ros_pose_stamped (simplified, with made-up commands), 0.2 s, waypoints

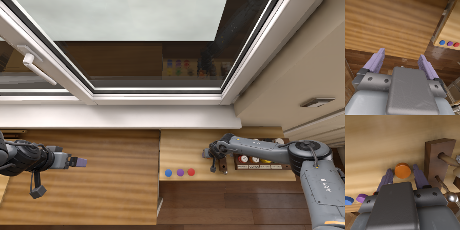R 324 -226 17, 0 0 -100, 1 -100 0, 57. L 253 388 386, 0 0 -100, 0 -100 0, 94. Base. Head 0 69. Camera 216 0 986, 36 0 -93, 0 -100 0
right_pose: {position: {x: 0.3242, y: -0.2260, z: 0.0167}, orientation: {x: -1.000, y: -0.003, z: 0.001, w: 0.000}}
right_gripper: {position: 0.0568}
left_pose: {position: {x: 0.2535, y: 0.3880, z: 0.3862}, orientation: {x: -1.000, y: 0.000, z: 0.000, w: 0.000}}
left_gripper: {position: 0.0940}
base: {forward: 0.0000, left: 0.0000, turn_left: 0.000}
head: {pan: 0.002, tilt: 1.200}

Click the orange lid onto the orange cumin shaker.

right_pose: {position: {x: 0.3245, y: -0.2261, z: 0.0137}, orientation: {x: -1.000, y: -0.002, z: -0.004, w: -0.003}}
left_pose: {position: {x: 0.2541, y: 0.3880, z: 0.3864}, orientation: {x: -1.000, y: 0.000, z: 0.000, w: 0.000}}
base: {forward: -0.0003, left: 0.0004, turn_left: 0.000}
